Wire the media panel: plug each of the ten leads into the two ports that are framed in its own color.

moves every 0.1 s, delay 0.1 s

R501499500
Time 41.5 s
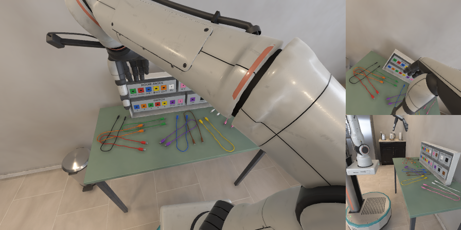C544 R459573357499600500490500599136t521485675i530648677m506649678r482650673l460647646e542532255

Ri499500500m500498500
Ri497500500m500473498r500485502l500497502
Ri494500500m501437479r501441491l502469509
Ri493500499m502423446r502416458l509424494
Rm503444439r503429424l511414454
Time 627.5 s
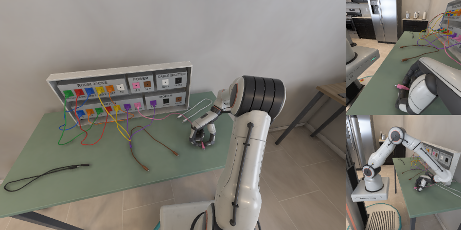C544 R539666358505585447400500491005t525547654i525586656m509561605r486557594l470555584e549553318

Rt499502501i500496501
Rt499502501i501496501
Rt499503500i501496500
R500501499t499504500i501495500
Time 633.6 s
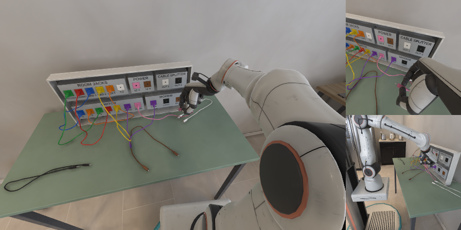C544 R508617379459590482483512598000t526552654i527578656m509564589r486561579l468560572e535532258

R483491508499517498500
R483491507500517498500
R483492505500517499500
R483493503501517499500
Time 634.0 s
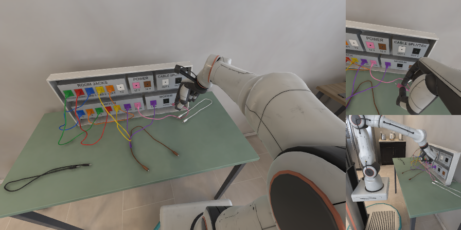C544 R501613383458590491509514599000t526552654i527578656m509564589r486561579l468560572e536532253

R482494502501517499500
R481494501501517500500
R481495500501517500500
R482495499501517499500
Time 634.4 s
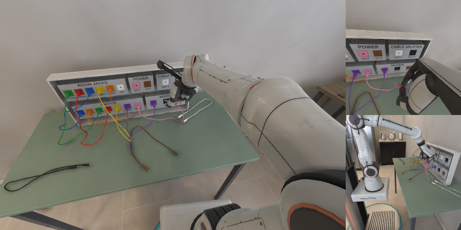C544 R493611384458591503534512593000t526552654i527578656m509564589r486561579l468560572e539533250

R482495499501517499500
R482495499501517500500
R481495499501517500500
R481495500500516499500
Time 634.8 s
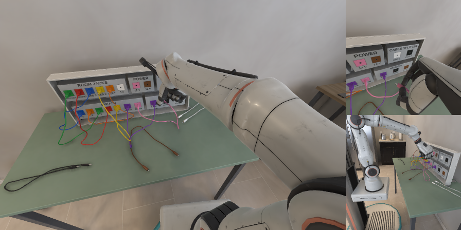C544 R484609384461591515556511582000t526552654i527578656m509564589r486561579l468560572e540532253

R480495501500516499500
R479496502501517499500
R478497503501517499500
R476498506502516499500
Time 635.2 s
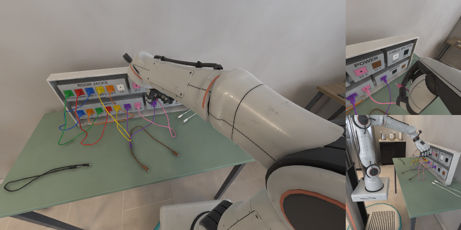C544 R475606385468591526575508565000t526552654i527578656m509564589r486561579l468560572e535532263

R474500510502516499500
R473501512501516498500
R472502514501516498500
R473502515502515498500
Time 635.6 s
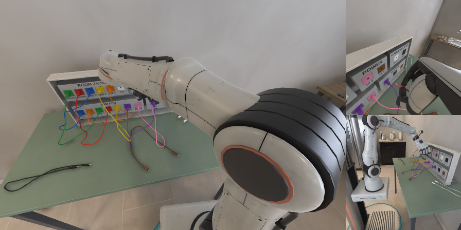C544 R464606390478591535589505545000t526552654i527578656m509564589r486562579l468560572e521534277

R477502514502512498500
R481502512502510499500
R485502510502508499500
R488501507501506499500
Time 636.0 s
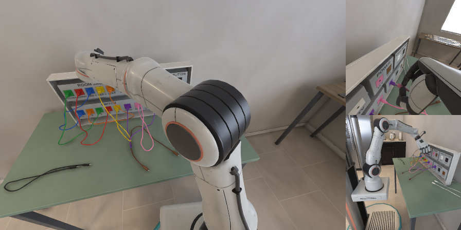C544 R455607396487590542596501527000t526552654i527578656m509564589r486561579l468560572e507540287

R494500504
R499499501500501501500
hold
hold
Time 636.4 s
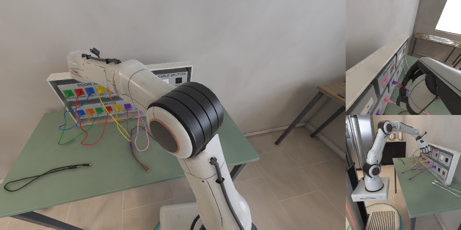C544 R452608397490590542597500523000t526552654i527578656m509564589r486562579l468560572e505542289

hold
R501499499
hold
R502499499
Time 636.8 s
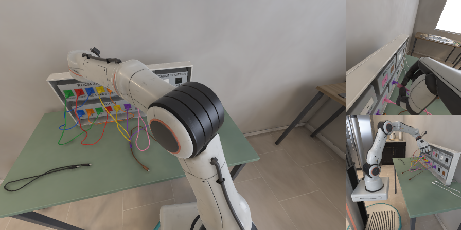C544 R452608397490590542597500523000t526552654i527578656m509564589r486562579l468560572e505542289

hold
hold
hold
hold
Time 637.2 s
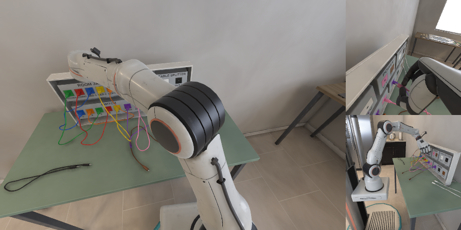C544 R452608397489590542597500523000t526552654i527578656m509564589r486562579l468560572e505542289

R500500507498499499500
R500501513496497499500
R499502516495497499500
R499501515496497499500
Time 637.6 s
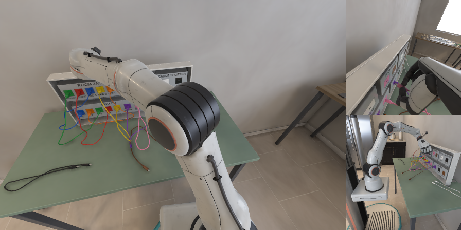C544 R452608401490592538597500526000t526552654i527578656m509564589r486562579l468560572e503545293

R499500513497498500500
R499499509
R500498504
R501498500501500500500
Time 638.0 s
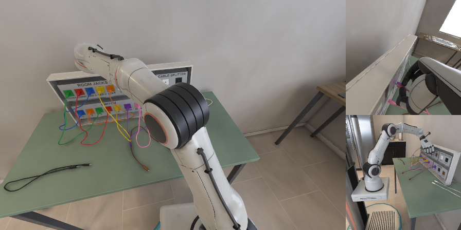C544 R451609406489593534596501528000t526552654i527578656m509564589r486562579l468560572e501547297

hold
hold
hold
hold
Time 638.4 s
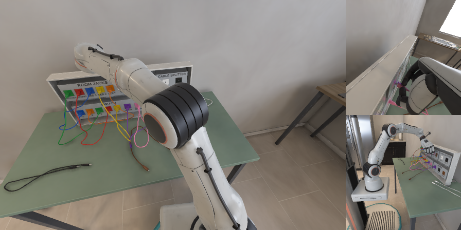C544 R451609406490593535596500528000t526552654i527578656m509564589r486562579l468560572e501547297

R501499500
R502499501
R502500502
R501499502
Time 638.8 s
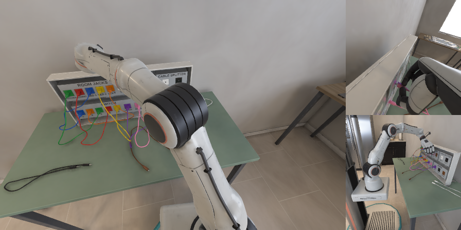C544 R451609407490593535596500528000t526552654i527578656m509564589r486562579l468560572e501547297

R500499502
hold
R501499501
hold
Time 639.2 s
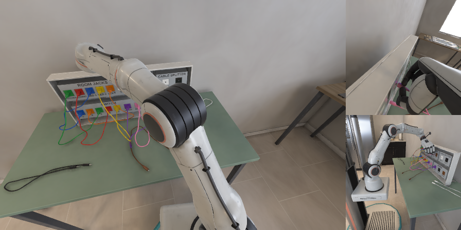C544 R451609408490593535596500528000t526552654i527578656m509564589r486562579l468560572e500548298

hold
hold
hold
R500495500
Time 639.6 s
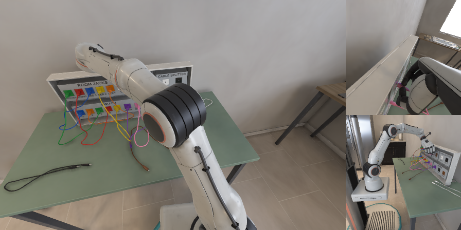C544 R451609408490593535596500528000t526552654i527578656m509564589r486562579l468560572e500548298

R500492500
R499491501
R499492502
R500495503
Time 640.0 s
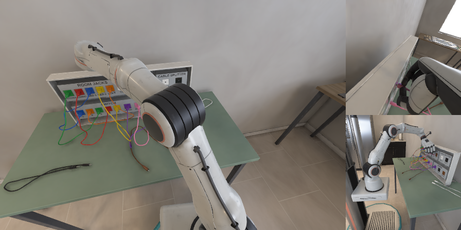C544 R451607408490593534596500527000t524553654i526578657m509564589r486562579l468560572e499549298

R502499503
R502500503
R500501503
R498501503
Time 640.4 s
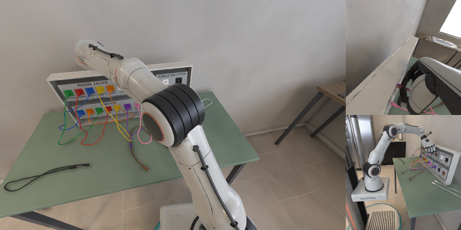C544 R451607409490593535596501528000t523553654i526578657m509564589r486562579l468560572e499549299

R497500503t507525485i505476483
R497498503
R497497502
R499496502
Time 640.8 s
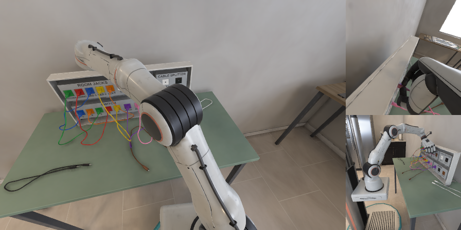C544 R450608410490593535596500527000t524553654i526578657m509564589r486562579l468560572e498550300

R501496502
R502496503
R503497503
R502498502
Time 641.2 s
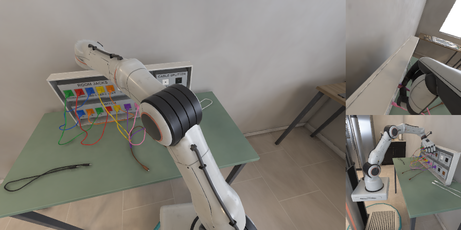C544 R450608410490593535596501527000t524552654i526578657m509564589r486562579l468560572e499550300

R500498502
hold
hold
hold
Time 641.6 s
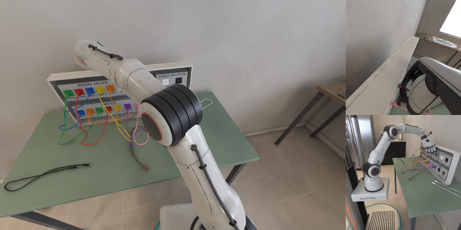C544 R450608410490593535596500527000t524552654i526578657m509564589r486562579l468560572e499550300

hold
hold
hold
hold
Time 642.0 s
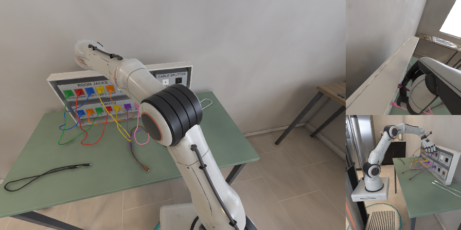C544 R450608410490593535596500527000t524552654i526578657m509564589r486562579l468560572e499550300

hold
hold
hold
R501499501
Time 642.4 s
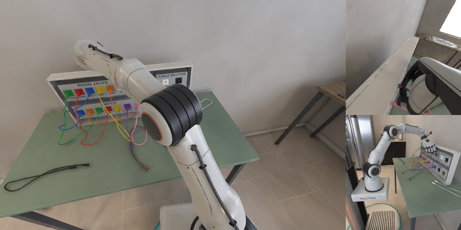C544 R450608410490593535596500527000t524552654i526578657m509564589r486562579l468560572e499550300

R502499499t506520489i504481488
Rt502507497i501493497
Rt500499500i500501500
hold
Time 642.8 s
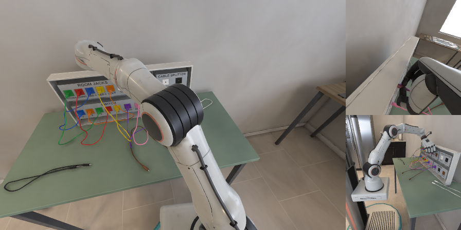C544 R450608410490593535596500528000t524552655i526578657m509564589r486562579l468560572e499549299

Rt500498500i500503500
Rt500498500i500503500
Rt500494500i499507500m500499502r500499502l500499502
Rt500493500i499507500m500499508l501496504
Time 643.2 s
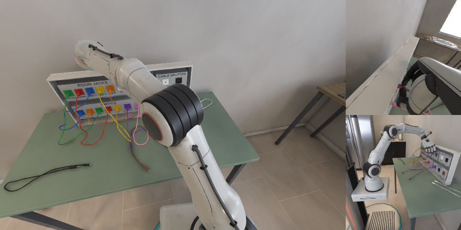C544 R451608410490593535596500528002t524550655i526581657m509564589r486561579l468560572e499549299

Rt500495500i499505500m500497511r500497509l501498506
Rt501500500m500498510r500498505l501498508
R501497498t500501500i500501500m500500508r500498509l501499507
R503491492t500499500i500503499m500500503r500499507l501499506
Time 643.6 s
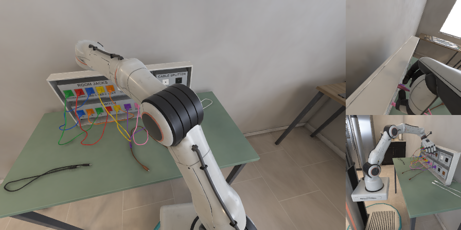C544 R451608410490593535596500528008t525545655i525588657m509561601r486558586l469556579e499549299

R505484483m499501503r500499506
R509481472500499500500
R513483464500497500500m500501502r500500501
R521489466500492502500m500500501r500500501
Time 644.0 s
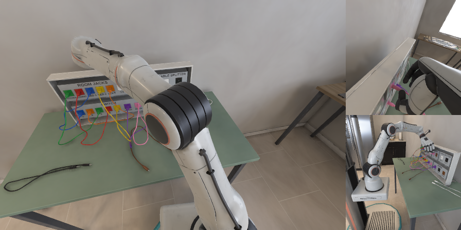C544 R453602401489593535596500529012t524543655i525591656m509562604r486557593l470556584e506542290

R529496473500487503500
R534500479500484504500
R534502482499483504500
R533504484499482503500
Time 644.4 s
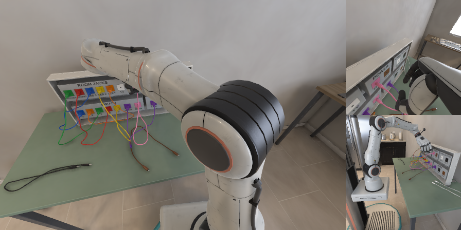C544 R464600390477592532588505548012t524543655i525591656m509562605r486557594l470556584e526533272

R531505487500482502500
R530507491500482502500
R529509495500482502500
R526512498500483501500
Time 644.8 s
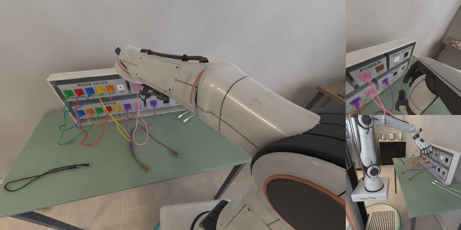C544 R476604385466591524570508570012t524543655i525591656m509562605r486557594l470556584e538532257

R524513500500483500500
R524514501500482500500
R524513501500482500500
R523513501500483500500
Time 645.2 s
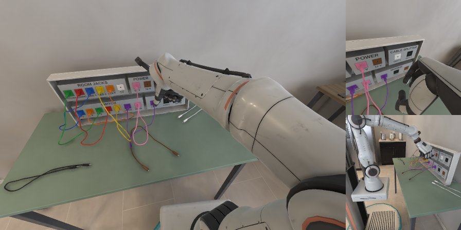C544 R486610385460591513549509587012t524543655i525591656m509562605r486557594l470556584e540533250

R521512502500484500500
R520512503501485501500
R519513504501485501500
R518514504501486501500
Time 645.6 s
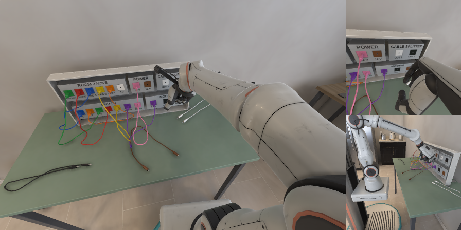C544 R495615386457590504526508596012t524543655i525591656m509562605r486557594l470556584e537532252

R519515506501486501500
R518516508502485501500
R518518511503485502500
R519520513503485502500
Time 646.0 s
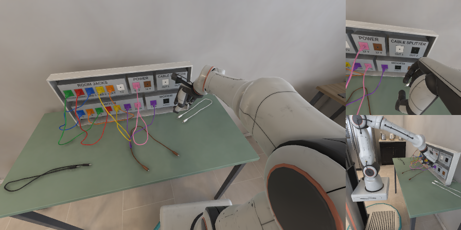C544 R503622388456590496504507600012t524543655i525591656m509562605r486557594l470556584e536532261

R520522515504484502500
R521524517504483503500
R522526518504483504500
R522527519504483504500
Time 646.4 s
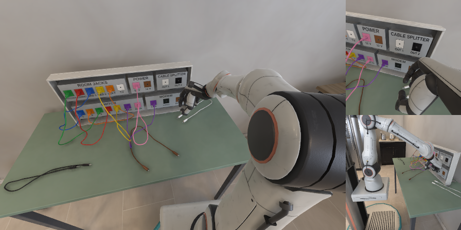C544 R511632395455589489479502598012t524543655i525591656m509562605r486557594l470556584e539534281

R522527519504483504500
R521525517503484504500
R519523515503485504500
R515518513503488503500
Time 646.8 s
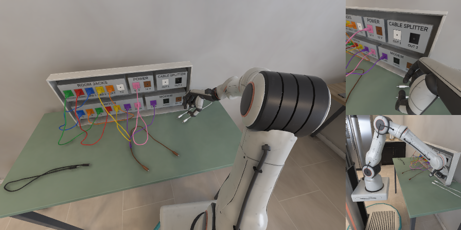C544 R520643402454587482457496590012t524543655i525591656m509562605r486557594l470556584e545540298

R512515511502490503500
R510512508501492502500
R508509506501494501500
R504504503501497501500
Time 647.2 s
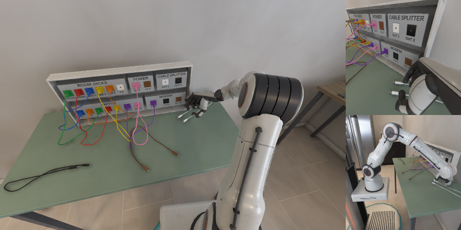C544 R526651407454585476442492581012t524543655i525591656m509562605r486557594l470556584e552550313

hold
hold
hold
hold
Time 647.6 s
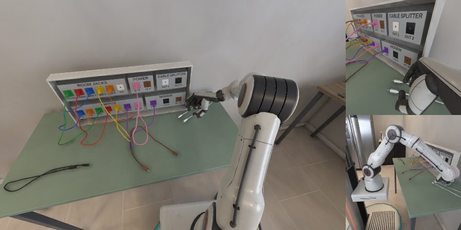C544 R526651408454585476441491580012t524543655i525591656m509562605r486557594l470556584e552551314

hold
R499499499
hold
R499499499
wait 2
R492505496499499499500
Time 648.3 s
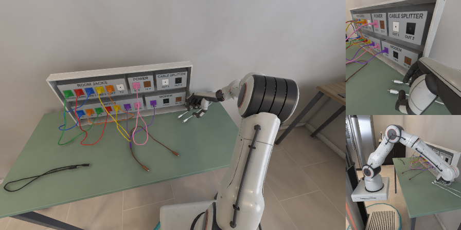C544 R526651408454585476441491580012t524543655i525591656m509562605r486557594l470556584e552551314

R485510494498498498500
R482515493498498498500
R484517493498498499500
R489517495
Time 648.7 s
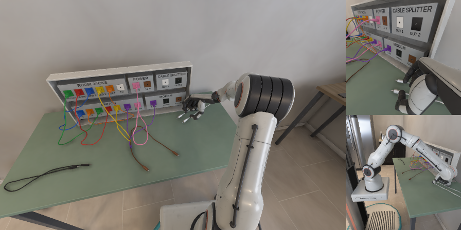C544 R520657405456586472439494579012t524543655i525591656m509562605r486557594l470556584e550552315

R495517497
R499516499
R500514499
R500507499
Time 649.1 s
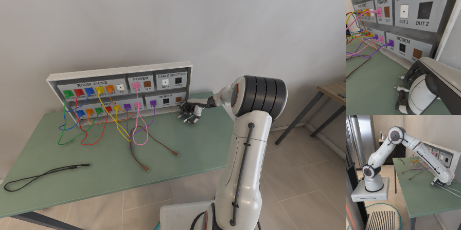C544 R518664404456585471438495578012t524543655i525591656m509562605r486557594l470556584e550554318

hold
R500502499500500499500i499500501
hold
hold
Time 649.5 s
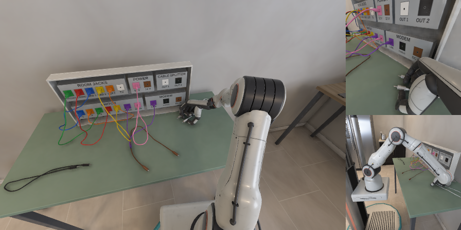C544 R518665405456586472438494578012t524543655i525590656m509562605r486557594l470556584e550554318

Rt500501500i499500501
Rt500505500i500496500
hold
Rt500504500i500495500
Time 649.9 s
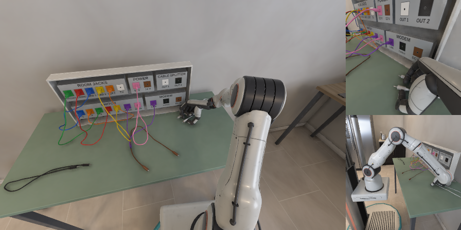C544 R518665405456586472438494578009t524546655i525589657m509562605r486557594l470556584e550554318

R501503498t500502500i500495500
Rt500502500i500495500
Rt500502500i500495500
Rt500503500i500495500
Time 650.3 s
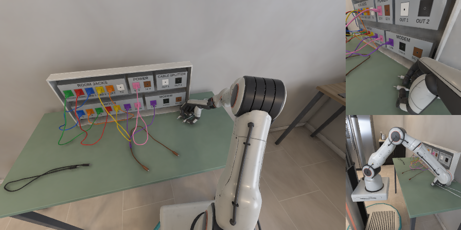C544 R518665405456586473438493578003t524549655i525584656m509561605r486557594l470556584e550554318

Rt500503500i500496501
Rt500504500i500496501
Rt500504500i500501501
R499502498t501505497i501494497m500500499r500500499
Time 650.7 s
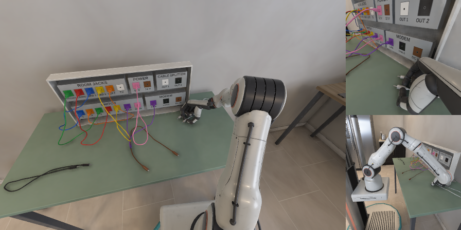C544 R518665405456586472438494578000t524552655i526579657m509561605r486557594l470556584e550554318

Rt502515491i503485490m500500496r500500496l501500497
Rt503523485i505476484m500500495l501501496
Rt503525485i505477485m500500495r500500496
Rt503525486i505476486m500500495r500500496l501501496
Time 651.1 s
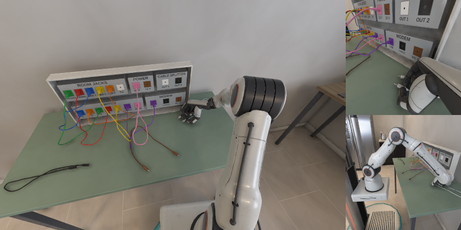C544 R518665405457586472438494578000t525553654i526578655m509562601r486557590l470556581e550554318

Ri505476485m500500496r500500496
R499499499m500500496r500501496l500501497
R499496499m500500496r500501496l500501497
R500492499
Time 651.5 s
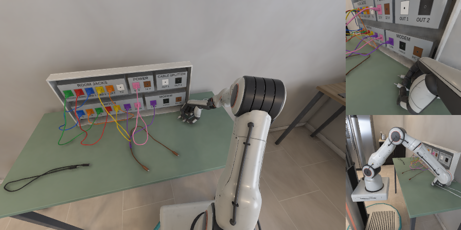C544 R518665405457586472438495578000t525553654i526578656m509562595r486558585l470557577e550554318

R500487499t503523487i505478485m500500496r499501496l500501497
R500483499t502519490i504482488m500501496r499501496l500501497
R500479499t502514492i503485491m500501496l500501497
R500477499t501511495i502489494m500501497r500501497l500501497
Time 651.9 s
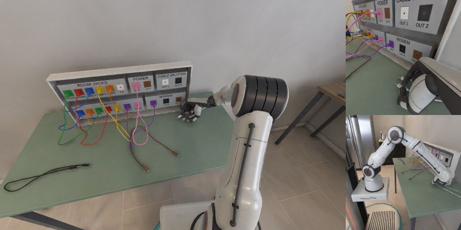C544 R518659404457586472438495578000t525554654i526578656m509562590r486558581l469559573e549551315

R500475499m500502498r500502498
R500479499l500500499
R500482499i502488493m500501500r499502500l500500501
R500490499i502489493m500500501
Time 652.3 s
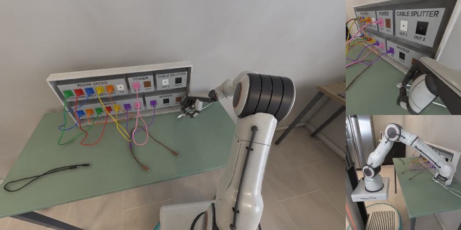C544 R518650404457586472438495578000t525553654i526578656m509564588r486560578l469560571e548548311

hold
hold
hold
hold
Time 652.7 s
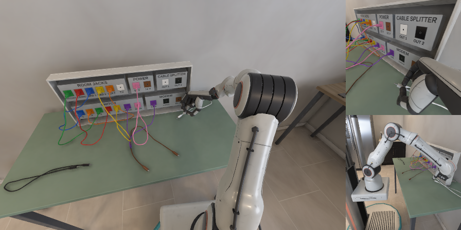C544 R518648404457586472438495578000t525553654i526578656m509564588r485561579l468560572e548548311

R497492494499504499500
R493485488498509497500
R490479483499513496500t501512494i503487493
R489477481498514496500t501515493i503485491
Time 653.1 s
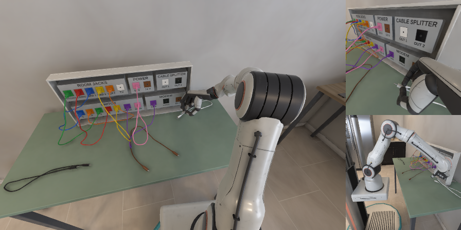C544 R515643400456586475448498585000t525553654i526578656m509564588r485561579l468560572e545542301

R488475480498515495500t502518491i504483489
R487476481497515495500t503520489i504480487
R487476482497515496500t503523487i505478485
R487477482497515496500t504525485i506476483
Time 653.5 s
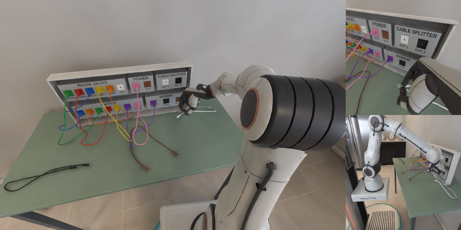C544 R510633393456588482470505595000t525554654i526578656m509564588r485561579l468560572e539534281

R487478483497515496500
R486479486497515497500
R485480488498515498500
R484481490498515498500
